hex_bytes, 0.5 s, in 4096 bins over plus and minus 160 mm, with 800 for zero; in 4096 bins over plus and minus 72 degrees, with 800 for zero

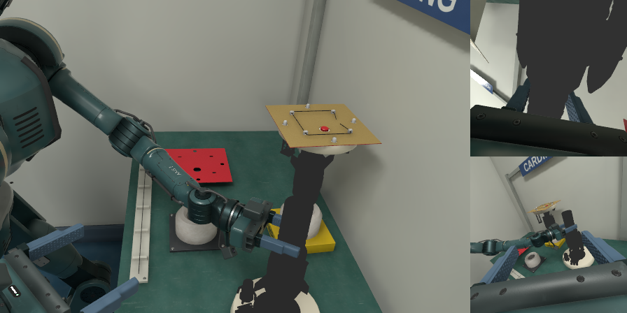R -146 411 377, 65 7 75, 75 10 -66, 110. L 162 551 582, 91 1 -41, 41 0 91, 55. Base. Camera 1505, 4 54 84, 100 -7 0

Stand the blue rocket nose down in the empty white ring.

8008008008008008000007388027F68038087F7993800800800
